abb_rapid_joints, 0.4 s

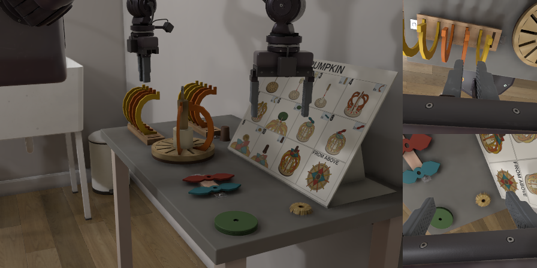R joints 127 46 -136 94 -71 24 -117, 514 -317 942, -1 0 -100, 93 -38 -1, 95. L joints 134 46 -131 125 -67 20 -13, 400 202 946, 1 -1 -100, 8 -100 1, 17. Torso joints 676. Base. Camera -16 -1044 1146, 42 87 -28, 90 -44 0
T_ROB_R: MoveAbsJ [127.4,46.2,-136.0,93.8,-71.1,23.9,-116.7], vmax, fine, tool0;
T_ROB_R: g_MoveTo 94.5;
T_ROB_L: MoveAbsJ [134.3,46.0,-130.9,125.3,-67.5,19.8,-12.6], vmax, fine, tool0;
T_ROB_L: g_MoveTo 17.3;
Set_torso [676.2];
Set_base [0.0,0.0,0.0];

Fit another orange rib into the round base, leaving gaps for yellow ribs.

T_ROB_R: MoveAbsJ [127.3,46.3,-136.1,93.8,-71.0,23.8,-116.6], vmax, fine, tool0;
T_ROB_L: MoveAbsJ [130.5,48.7,-129.7,125.3,-69.3,16.3,-19.7], vmax, fine, tool0;
Set_torso [677.2];
Set_base [-0.1,-0.1,0.0];
